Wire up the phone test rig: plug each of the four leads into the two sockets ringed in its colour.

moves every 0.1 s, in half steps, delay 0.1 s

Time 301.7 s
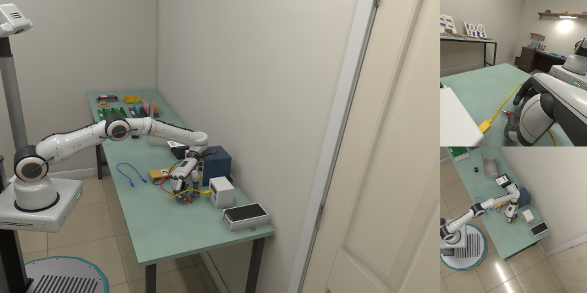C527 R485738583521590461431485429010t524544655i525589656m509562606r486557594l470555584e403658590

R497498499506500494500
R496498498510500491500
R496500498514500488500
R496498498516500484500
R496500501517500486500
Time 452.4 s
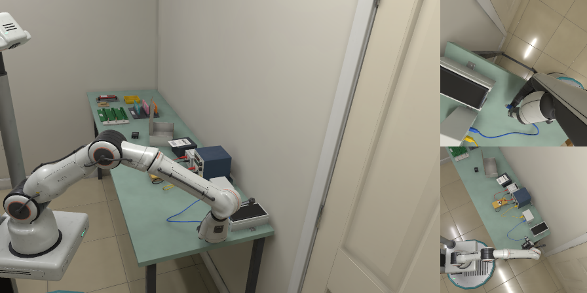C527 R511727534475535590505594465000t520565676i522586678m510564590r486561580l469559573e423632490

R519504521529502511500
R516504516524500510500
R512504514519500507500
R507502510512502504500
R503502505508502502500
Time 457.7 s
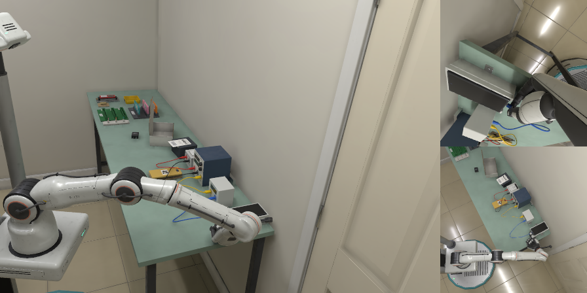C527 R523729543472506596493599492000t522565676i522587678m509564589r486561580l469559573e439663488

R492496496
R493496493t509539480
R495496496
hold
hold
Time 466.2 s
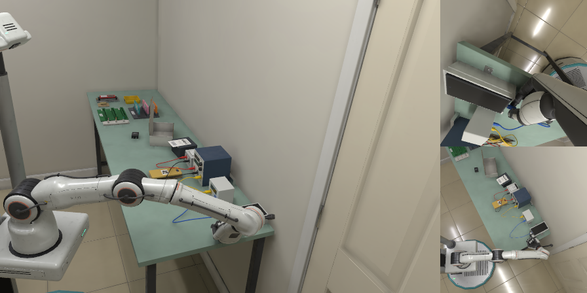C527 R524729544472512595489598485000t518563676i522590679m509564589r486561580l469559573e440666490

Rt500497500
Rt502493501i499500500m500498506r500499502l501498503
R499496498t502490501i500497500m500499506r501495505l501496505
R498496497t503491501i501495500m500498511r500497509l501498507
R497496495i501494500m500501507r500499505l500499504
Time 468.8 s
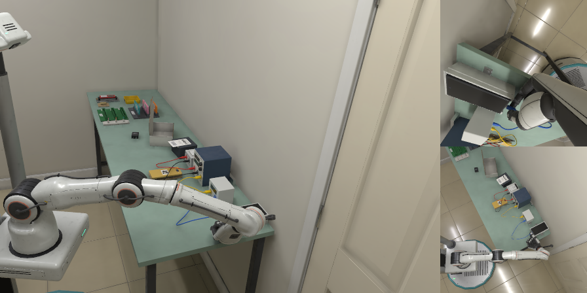C527 R525728542472512595489598485000t521560675i522586678m509562604r486557593l469556584e440666489

Rt503514495i504478492m500500498r500500497l501500498
R497496499t504528488i506466485m500500495r500500496l501501496
Rt505534484i507463483r500500496
Rm500500495r500500496l501501496
Rm500500496r500500496l501501497
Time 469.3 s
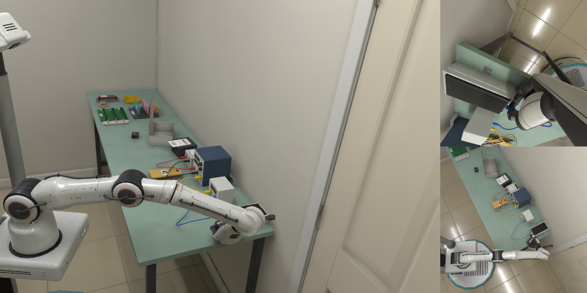C527 R524728542472512595489598485000t522561674i525583678m509562600r486557589l470557580e440666489

Rm500500496r500501496l500501497
Rm500500496r499501496l500501497
Rm500500496r499501496l500501497
Rm500500496r499501496l500501497
Rm500500496l500501497
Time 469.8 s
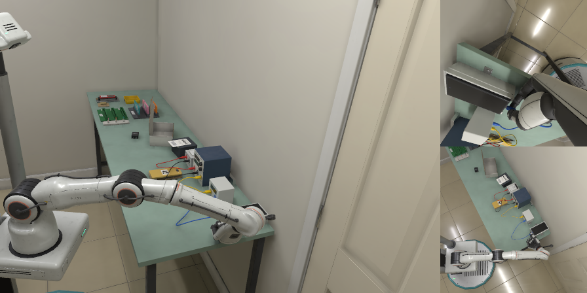C527 R525728543472512595489598485000t521561674i523582677m509563594r486558583l470558575e440666489

hold
Rm500501498r500502498
hold
hold
R497498499498504501500
R496500501498508504500
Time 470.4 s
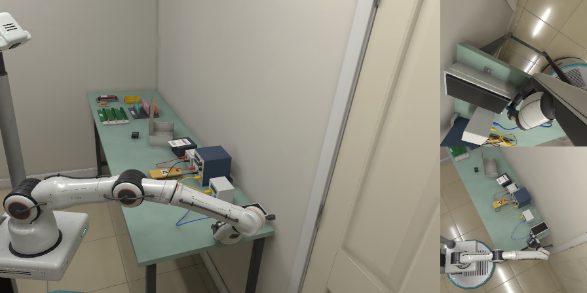C527 R525728543472512595489598485000t521561674i523582677m510564589r486560580l469559572e440666489

R496498501498508504500
R496500501498508504500
R496500501498508504500
R497500502498508504500
hold
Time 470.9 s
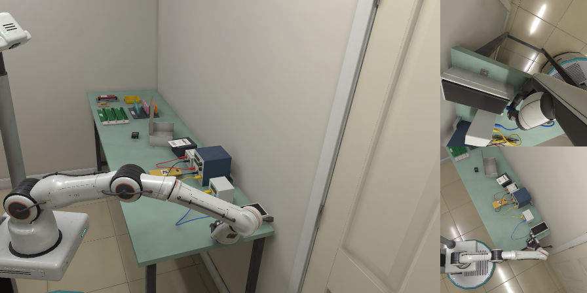C527 R524729543479512597484597484000t521561674i523582677m510564589r486560579l469559572e438661489

R501498502498502501500
R504498502
R504496502
R504496502500500500500
hold
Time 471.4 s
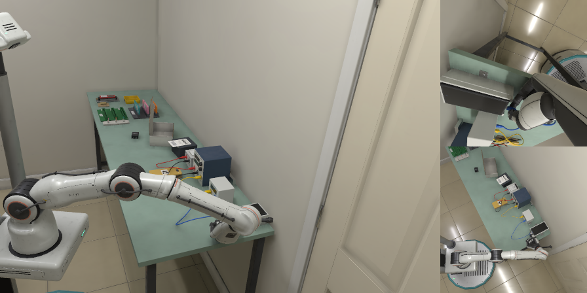C527 R525729543481513597482597483000t519561674i522583678m510564589r486560579l469559572e438660489

hold
hold
R504496502500500500500t509532484i507464483r500501500
R505496504499500503500
R506496506499500503500
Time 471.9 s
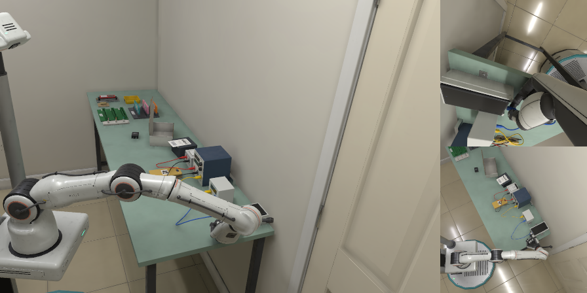C527 R525729543481514597481597483000t519562674i522583678m510564589r486560580l469559572e439661489

R506496506499502503500
hold
R506494506
hold
Rt507531485i507463482
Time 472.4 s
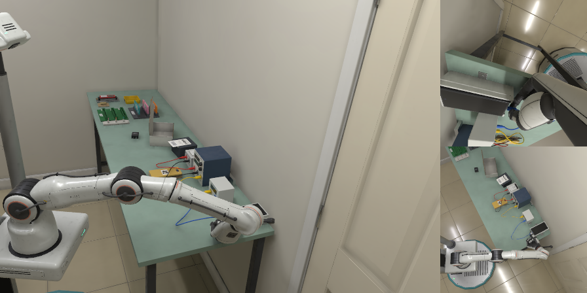C527 R525729543481514597478596482000t518562674i522583678m510564589r486561580l469559572e439664490

hold
R506492506
R505492504500500500500
R505492504498500501500
R505494504498502501500t510530485
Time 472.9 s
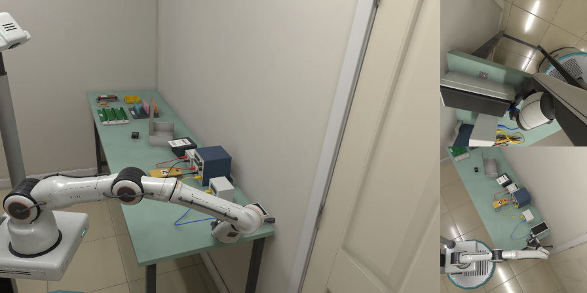C527 R526729544481514597477596482000t516563673i523583678m510564589r486561580l469559572e440664490

R505494504501502502500
R505492504501500502500
R505494504
R505494504t512530486
hold
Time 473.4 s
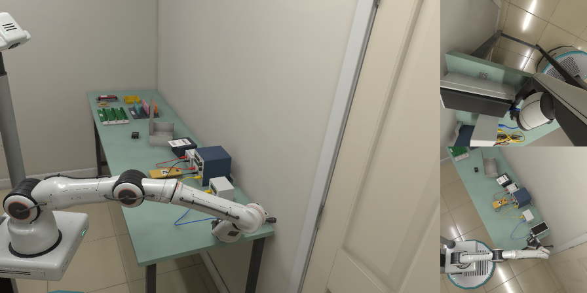C527 R526729544481515597475595481000t515563673i523583678m510564589r486561580l469559572e440667490

hold
R501496502
R498498501
R498500501502500496500t513530486i506464483
R497502499
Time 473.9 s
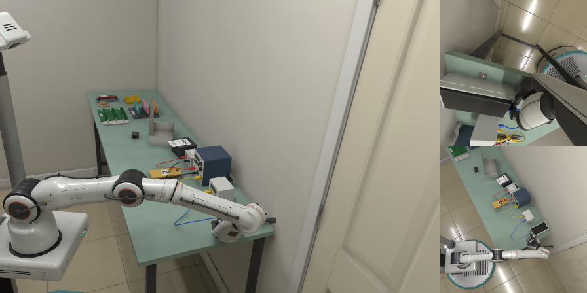C527 R526729544481515597475595481000t516563673i524583678m510564589r486561580l469559572e440666490

R494502499502500496500
R494502499
R494500499501500497500t513531485
R493500497501500497500
hold
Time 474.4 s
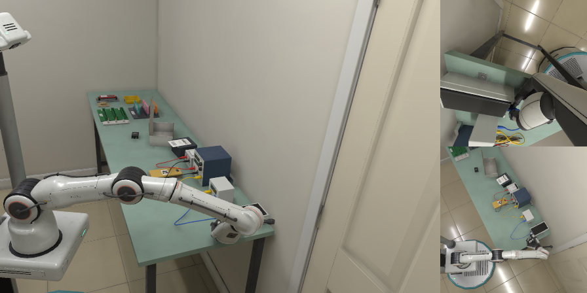C527 R526730544482514597477596482000t517562674i523582678m510564589r486561580l469559572e439663490

R493500497
hold
hold
hold
R496500498t509525489i505473489
R497500499t503509497i501491497
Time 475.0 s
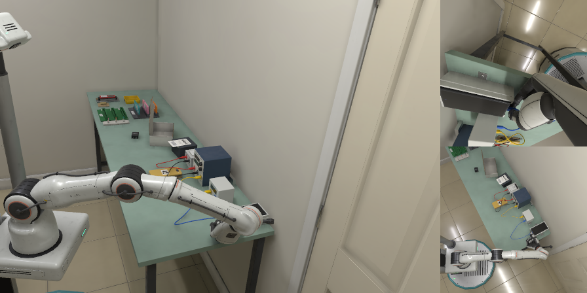C527 R525730544482514597478596482000t518562674i523582677m510564589r486561580l469559572e439662490

Rt500499500i499500500
Rt499498500i496501499
R496498498t500498500i498501500
R498496497t501498500i499502500
R498496494501502497500t501493500i499505500m500499502r500499502l500499502
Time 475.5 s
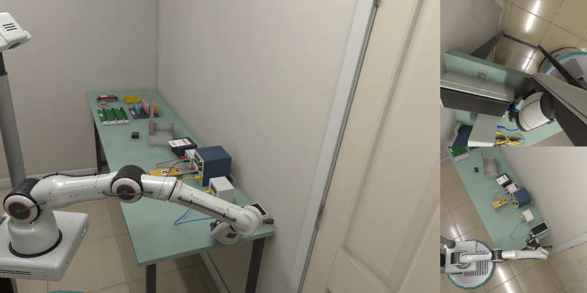C527 R525730544482514597478596482000t518559674i523585678m509564589r486561580l469559572e439662490

R497496492t502488502i498506500m500500503r500498506
R497496485501502497500t502489502m500499510r500498505l501497507
R499494477502502496500t502493502i499500500m500499507r500498509l501499504
R499492469503504493500i500497500m500497507l501498508
R495488467502504492500t501498500m499498505r500499506
